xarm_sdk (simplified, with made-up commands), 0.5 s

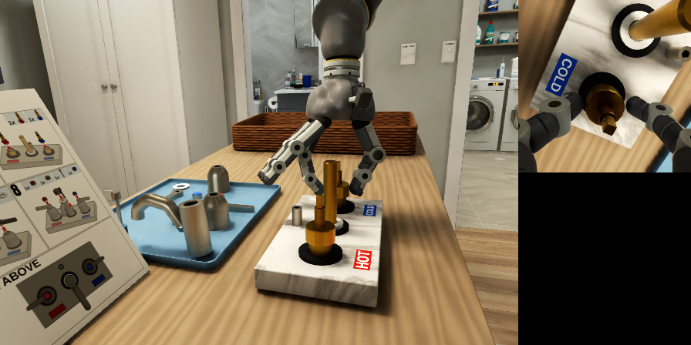R 470 -56 919, -2 18 -98, 86 51 8, 44, tips 0 -34 176, 30 124 157, 0 33 178, -30 125 157. Base. Camera 327 537 1117, 43 -86 -28, -90 -43 -5
arm.set_servo_cartesian([469.9, -55.8, 918.9, 175.4, -9.7, 121.6])
arm.set_gripper_position(243)
arm.move_thumb(0.0, -34.2, 175.9)
arm.move_index(30.3, 124.5, 156.8)
arm.move_middle(0.0, 32.7, 178.4)
arm.move_ring(-30.3, 124.6, 156.9)
base.move(0.0, 0.0, 0.0)

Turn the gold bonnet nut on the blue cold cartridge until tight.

arm.set_servo_cartesian([469.8, -55.8, 918.8, 175.5, -9.7, 121.4])
arm.set_gripper_position(101)
arm.move_thumb(0.0, -17.9, 172.2)
arm.move_index(30.3, 118.5, 162.3)
arm.move_middle(0.0, 8.3, 171.7)
arm.move_ring(-30.3, 118.6, 162.4)
base.move(0.1, 0.0, 0.0)
